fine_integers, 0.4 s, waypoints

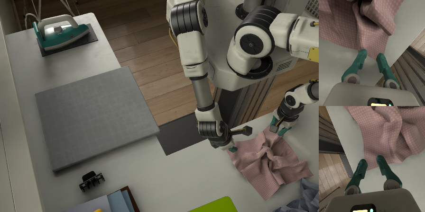R 101 272 31, -52 9 -85, 17 99 0, 22. L -92 284 29, 0 0 -100, 11 -99 0, 23. Camera 533 599 956, -24 -52 -82, -91 41 1
10104,27162,3145,-2224,-25805,-639,2220,-9191,28390,2936,-31353,-1740,-50,2300

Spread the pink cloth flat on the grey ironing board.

10135,27061,2176,-2226,-25807,-636,2220,-9177,28404,2065,-31349,-1739,-37,2300
